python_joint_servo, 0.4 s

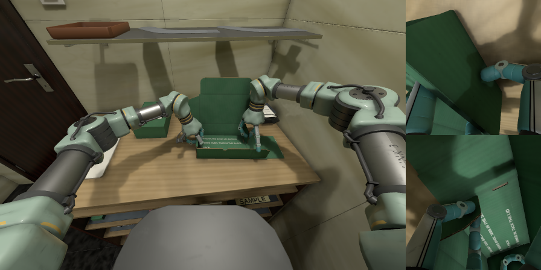R joints 99 28 -112 66 -101 99 61, 591 -222 51, -11 1 -99, -55 83 7, 70, tips 0 -5 143, 98 56 126, -7 7 139. L joints 81 20 -84 75 -112 87 117, 578 14 22, 0 -36 -93, 2 93 -36, 4, tips 0 20 126, 7 -2 132, -3 -1 133. Torso joints 257. Base. Head 0 43. Camera 109 0 517, 73 0 -69, 0 -100 0
right.servo_j([1.726, 0.480, -1.948, 1.160, -1.770, 1.721, 1.067])
right.gripper.move(0.070)
right.move_thumb(0.000, -0.005, 0.143)
right.move_index(0.098, 0.056, 0.126)
right.move_middle(-0.007, 0.007, 0.139)
left.servo_j([1.413, 0.342, -1.472, 1.317, -1.959, 1.512, 2.049])
left.gripper.move(0.004)
left.move_thumb(0.000, 0.020, 0.126)
left.move_index(0.007, -0.002, 0.132)
left.move_middle(-0.003, -0.001, 0.133)
torso.move(0.257)
base.move(0.000, 0.000, 0.000)
head.move(0.001, 0.751)

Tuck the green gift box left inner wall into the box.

right.servo_j([1.731, 0.479, -1.947, 1.177, -1.776, 1.719, 1.089])
right.gripper.move(0.055)
right.move_thumb(0.000, 0.001, 0.138)
right.move_index(0.097, 0.056, 0.127)
right.move_middle(0.001, 0.000, 0.133)
left.servo_j([1.398, 0.363, -1.459, 1.345, -1.954, 1.497, 2.056])
left.gripper.move(0.015)
left.move_thumb(0.000, 0.010, 0.124)
left.move_index(-0.014, 0.008, 0.112)
left.move_middle(0.018, 0.011, 0.111)
base.move(-0.007, 0.021, -0.006)
